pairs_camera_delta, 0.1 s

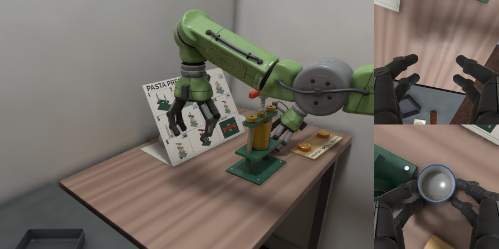R 309 68 1116, -51 74 43, 21 -38 90, 55, tips 18 -35 147, 18 36 147, -18 33 146, -18 -32 147. L 16 18 790, 0 92 38, 88 18 -44, 60, tips 19 38 146, 18 -38 147, -18 -37 146, -18 37 146. Base. Camera 522, 0 -92 -39

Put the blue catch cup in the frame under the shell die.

R: position x=+0 y=-2 z=-1 grip=-16 thumb thumb_x=+0 thumb_y=+8 thumb_z=-1 index index_x=+0 index_y=-13 index_z=-2 middle middle_x=+0 middle_y=-9 middle_z=-2 ring ring_x=+0 ring_y=+9 ring_z=-2 | L: position x=+0 y=+0 z=+0 grip=+1 thumb thumb_x=+0 thumb_y=+0 thumb_z=+0 index index_x=+0 index_y=+0 index_z=+0 middle middle_x=+0 middle_y=+0 middle_z=+0 ring ring_x=+0 ring_y=+1 ring_z=+0
